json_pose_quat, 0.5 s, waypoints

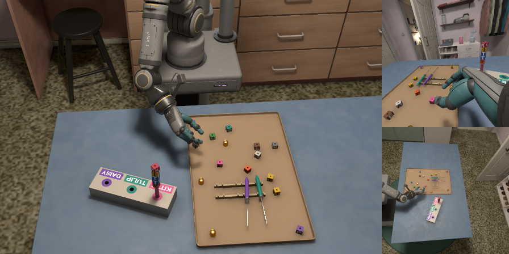R 499 8 937, 14 78 -61, 99 -17 0, 13, tips 13 21 104, 13 57 105, 6 36 62. Base. Camera 1356 -87 1852, -70 6 -71, 8 100 0
{"arm": {"position": [0.499, 0.008, 0.937], "rotation": [0.284, -0.686, -0.578, -0.339], "gripper": 0.013, "thumb": [0.013, 0.021, 0.104], "index": [0.013, 0.057, 0.105], "middle": [0.006, 0.036, 0.062]}, "base": [0.000, 0.000, 0.000]}

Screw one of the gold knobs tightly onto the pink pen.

{"arm": {"position": [0.448, 0.066, 0.878], "rotation": [0.303, -0.667, -0.584, -0.349], "thumb": [0.013, 0.022, 0.104], "middle": [0.006, 0.036, 0.061]}}
